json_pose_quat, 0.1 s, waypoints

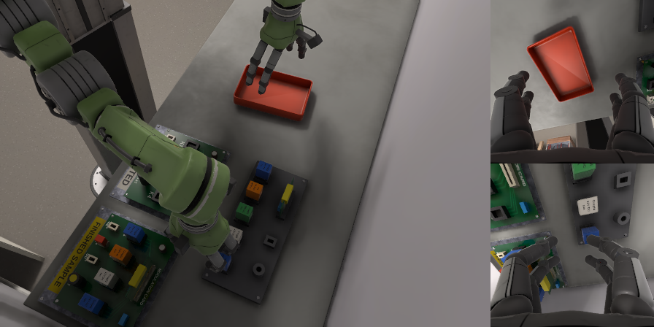R 584 -233 93, -1 -1 -100, 99 14 -2, 43, tips 18 -30 146, 18 30 146, -18 29 146, -18 -29 147. L 422 180 127, 0 0 -100, 0 -100 0, 126, tips 18 74 147, 18 -74 147, -18 -74 147, -18 74 147. Base. Camera 760 -361 766, -30 40 -87, 75 66 4
{"right": {"position": [0.584, -0.233, 0.093], "rotation": [0.003, -0.656, -0.755, 0.007], "gripper": 0.043, "thumb": [0.018, -0.030, 0.146], "index": [0.018, 0.030, 0.146], "middle": [-0.018, 0.029, 0.146], "ring": [-0.018, -0.029, 0.147]}, "left": {"position": [0.422, 0.180, 0.127], "rotation": [0.000, -1.000, 0.000, 0.000], "gripper": 0.126, "thumb": [0.018, 0.074, 0.147], "index": [0.018, -0.074, 0.147], "middle": [-0.018, -0.074, 0.147], "ring": [-0.018, 0.074, 0.147]}, "base": [0.000, 0.000, 0.000]}

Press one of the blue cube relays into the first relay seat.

{"right": {"position": [0.621, -0.235, 0.078], "rotation": [-0.003, -0.594, -0.805, 0.003], "thumb": [0.018, -0.029, 0.146], "ring": [-0.018, -0.029, 0.146]}}
